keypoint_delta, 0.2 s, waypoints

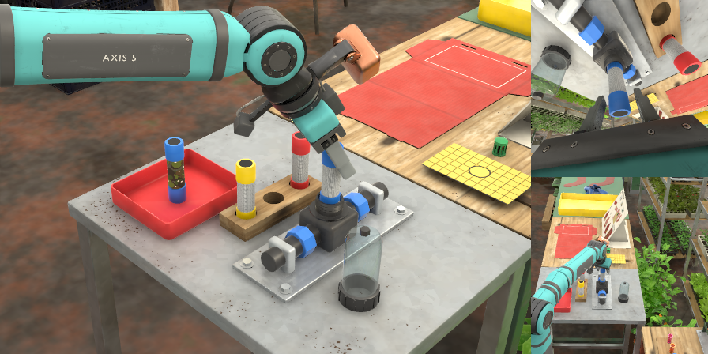R 108 614 974, 47 87 18, -36 0 93, 50. Camera 762, 0 55 83, 100 -1 0

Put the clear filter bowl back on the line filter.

R496460495501500501499500500
